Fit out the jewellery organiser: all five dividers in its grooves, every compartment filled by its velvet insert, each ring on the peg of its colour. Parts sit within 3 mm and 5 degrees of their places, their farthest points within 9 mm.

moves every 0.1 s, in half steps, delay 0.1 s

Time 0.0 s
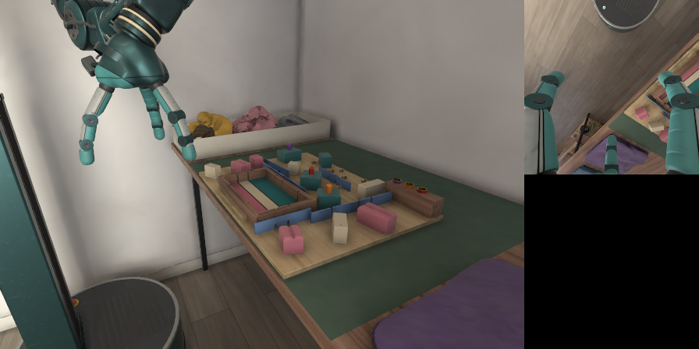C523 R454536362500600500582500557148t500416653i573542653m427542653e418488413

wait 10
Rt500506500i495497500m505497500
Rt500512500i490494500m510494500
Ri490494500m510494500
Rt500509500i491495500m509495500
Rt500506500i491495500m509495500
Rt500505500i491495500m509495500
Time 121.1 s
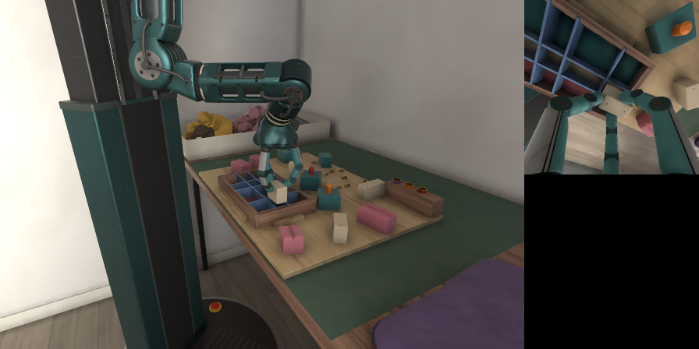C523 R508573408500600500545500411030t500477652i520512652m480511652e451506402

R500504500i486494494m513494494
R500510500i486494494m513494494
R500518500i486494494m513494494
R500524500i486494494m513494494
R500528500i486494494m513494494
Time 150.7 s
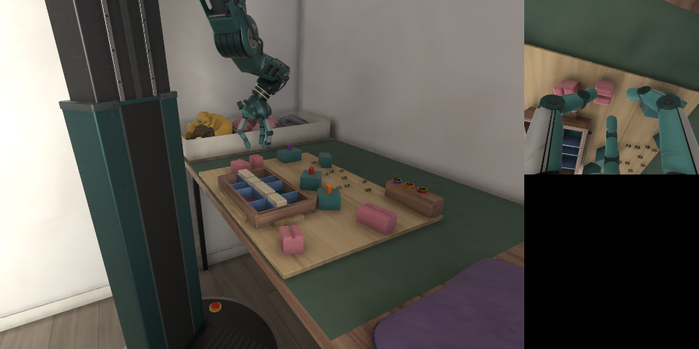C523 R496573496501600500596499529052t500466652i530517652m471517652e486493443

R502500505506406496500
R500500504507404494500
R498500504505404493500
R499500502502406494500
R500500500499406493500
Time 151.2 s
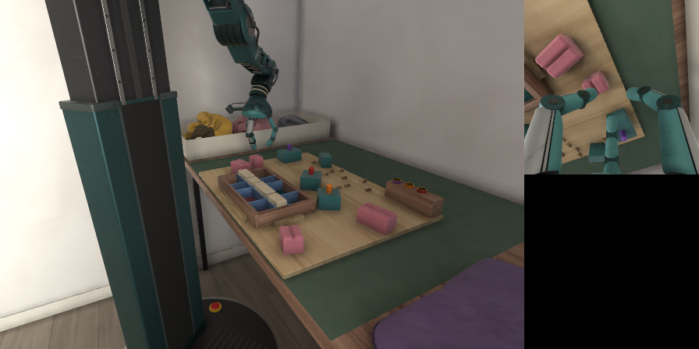C523 R496573498502600507538493592052t500466652i530517652m471517652e484486454

R500500500499404493500
R500500500496404494500
R499500497493406497500
R497500497490404498500
R498500495492404499500
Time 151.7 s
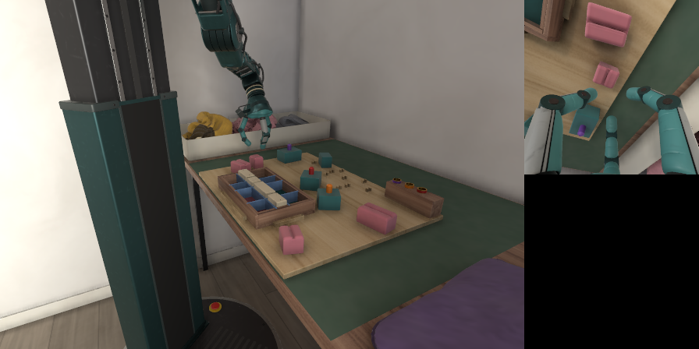C523 R496573498501600505461496592052t500466652i530517652m471517652e476489452

R496500494494404500500
R497500492496406498500
R496500490498406499500
R497500488500404500500
R495500487502404501500
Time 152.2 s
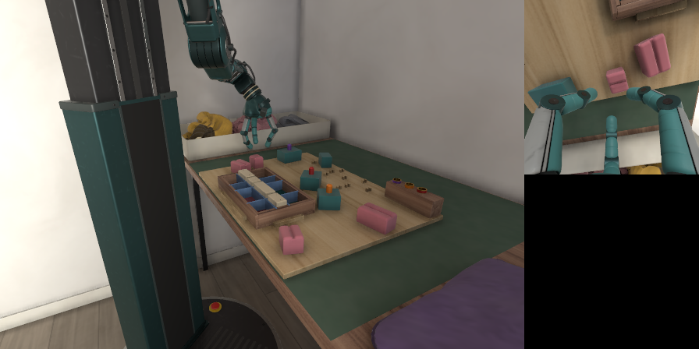C523 R495573496500600500402500519052t500466652i530517652m471517652e470498439

R495500485502404501500
R495502485500404500500
R497502488500406500500
R497508488502412501500
R497520488503422499500
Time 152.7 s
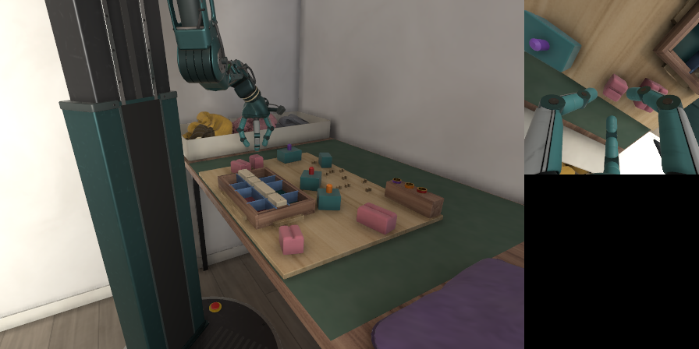C523 R494574493499600500423499437052t500466652i530517652m471517652e469505419

R499524491501444498500
R500514496500468500500
R501506498500486500500
hold
hold
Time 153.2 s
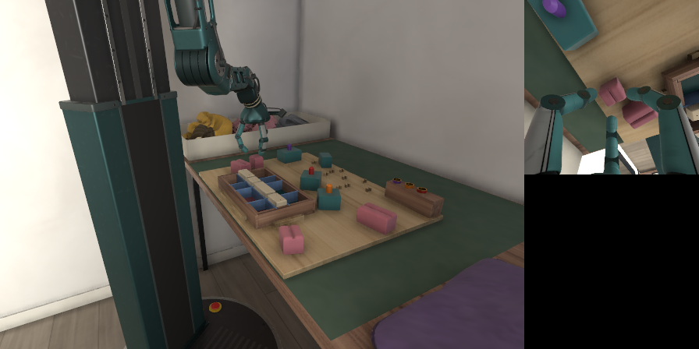C523 R494577492500600500450500413052t500466652i530517652m471517652e469507414

R498500499500500500500
hold
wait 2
R500504500
R500510500
R500520500
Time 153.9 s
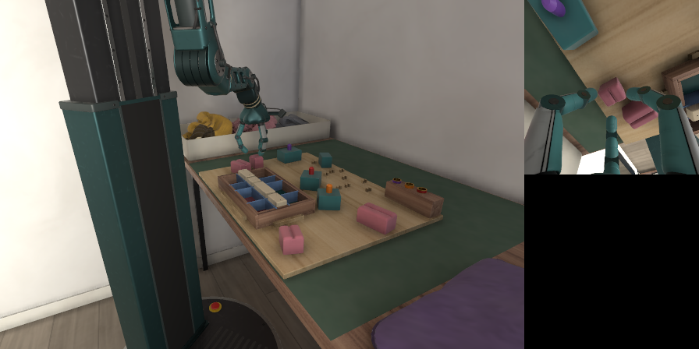C523 R494578491500600500450500413052t500466652i530517652m471517652e469507413

R500528500
R500524500
R500514500
R500506500
hold
